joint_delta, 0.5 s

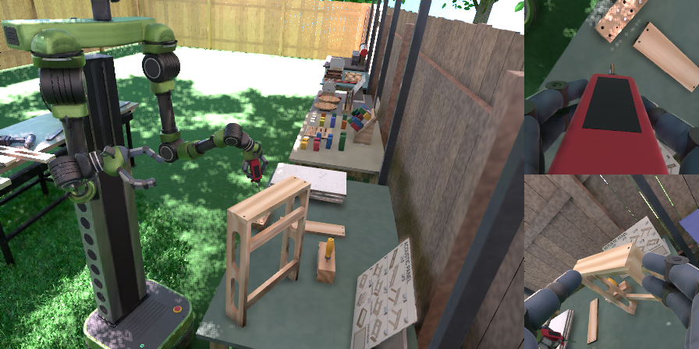R joints 41 -5 137 105 -86 80, 479 -259 1397, 89 41 -20, 22 -77 -60, 54, tips 0 -36 145, 12 35 146, -12 35 146. L joints 4 -1 122 -36 -81 -143, 497 338 1138, 11 19 -98, 65 73 22, 35, tips 0 25 143, 12 -26 146, -12 -26 146. Torso joints 832. Base. Camera 1154 -918 1867, -40 79 -46, 88 47 6

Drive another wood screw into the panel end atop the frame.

R500500500500500499501t500500500i500500500m500500500 L695502335672638408485t500459478i500534486m500534486 B500500500
